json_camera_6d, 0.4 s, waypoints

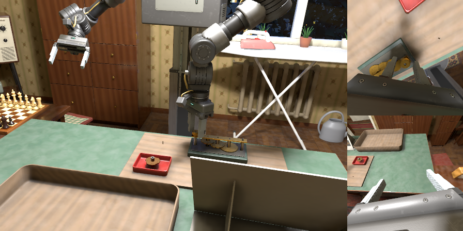R -416 -206 1094, -9 88 -47, -99 -14 -7, 110. L 78 54 970, -3 91 42, -55 -36 75, 44. Base. Camera 539, 3 -91 -42
{"right": {"position": [-0.416, -0.206, 1.094], "rotation": [0.124, -0.461, -0.878, -0.988, -0.139, -0.067], "gripper": 0.110}, "left": {"position": [0.078, 0.054, 0.970], "rotation": [-0.836, 0.210, -0.506, -0.548, -0.364, 0.753], "gripper": 0.044}, "base": [0.000, 0.000, 0.000]}

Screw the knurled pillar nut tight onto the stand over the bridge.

{"right": {"position": [-0.416, -0.207, 1.095], "rotation": [0.125, -0.462, -0.878, -0.988, -0.140, -0.067], "gripper": 0.110}, "left": {"position": [0.079, 0.039, 0.963], "rotation": [-0.835, 0.212, -0.508, -0.550, -0.364, 0.752], "gripper": 0.084}, "base": [0.001, 0.000, -0.001]}
